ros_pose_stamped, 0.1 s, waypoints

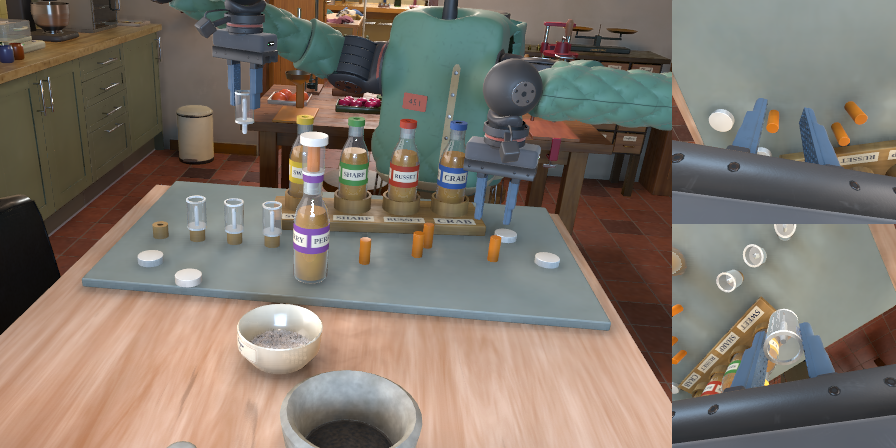R 718 -218 1186, 1 -1 -100, -15 -99 1, 34. L 722 252 1055, 0 0 -100, 0 -100 0, 36. Base. Camera 1735 361 1449, -86 -33 -40, -37 93 4
right_pose: {position: {x: 0.7180, y: -0.2175, z: 1.1862}, orientation: {x: 0.997, y: -0.073, z: 0.003, w: 0.003}}
right_gripper: {position: 0.0338}
left_pose: {position: {x: 0.7224, y: 0.2517, z: 1.0552}, orientation: {x: -1.000, y: 0.002, z: 0.001, w: 0.001}}
left_gripper: {position: 0.0360}
base: {forward: 0.0000, left: 0.0000, turn_left: 0.000}

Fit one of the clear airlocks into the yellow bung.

right_pose: {position: {x: 0.6518, y: -0.1584, z: 1.2333}, orientation: {x: 0.999, y: -0.054, z: -0.001, w: 0.002}}
right_gripper: {position: 0.0269}
left_pose: {position: {x: 0.7226, y: 0.2515, z: 1.0557}, orientation: {x: -1.000, y: 0.005, z: -0.001, w: -0.001}}
